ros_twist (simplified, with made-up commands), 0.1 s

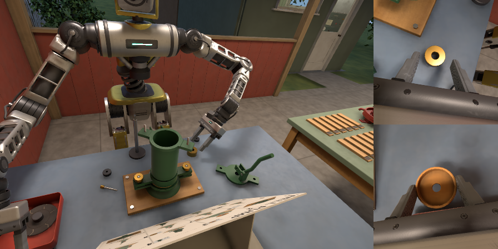R 603 -397 75, 65 0 -76, 1 -100 0, 71. L 338 177 51, 10 -63 -77, -99 -16 0, 58. Base. Camera 846 -137 570, -73 36 -58, 37 92 11

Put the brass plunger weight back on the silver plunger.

right_twist: {linear: {x: -0.178, y: 0.195, z: 0.110}, angular: {x: 0.02, y: 0.01, z: 1.03}}
right_gripper: {position: 0.061}
left_twist: {linear: {x: 0.000, y: 0.000, z: 0.000}, angular: {x: 0.00, y: 0.00, z: 0.00}}
left_gripper: {position: 0.058}
cmd_vel: {linear: {x: 0.000, y: 0.000}, angular: {z: 0.00}}
